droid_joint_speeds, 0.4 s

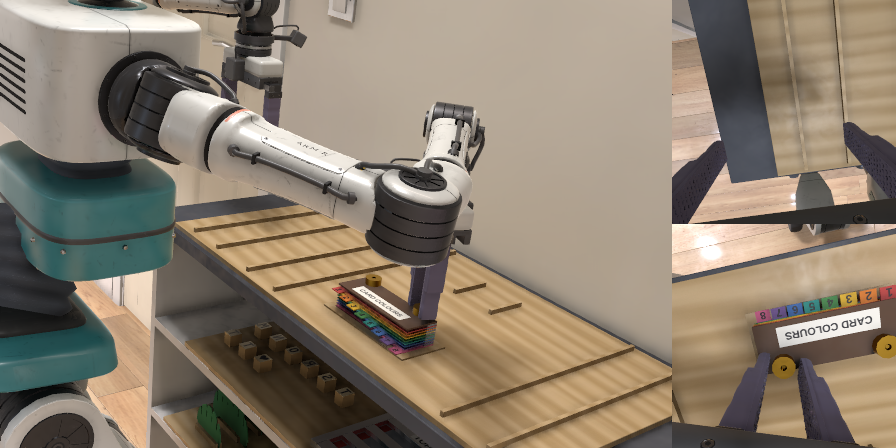R joints 70 68 -69 113 84 -95 64, 409 -327 867, 0 0 -100, 34 94 0, 32. L joints 101 45 -90 113 -80 94 -112, 410 179 953, 0 0 -100, 0 -100 0, 128. Torso joints 315. Base. Camera -401 -1131 1399, 58 73 -35, 80 -58 11

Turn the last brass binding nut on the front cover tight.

[0.09, 0.01, -0.11, 0.00, 0.03, 0.04, -2.12, 0.75, 0.00, 0.00, 0.00, 0.00, 0.00, 0.00, 0.00, 0.00, 0.001, 0.000, 0.000, 0.000]
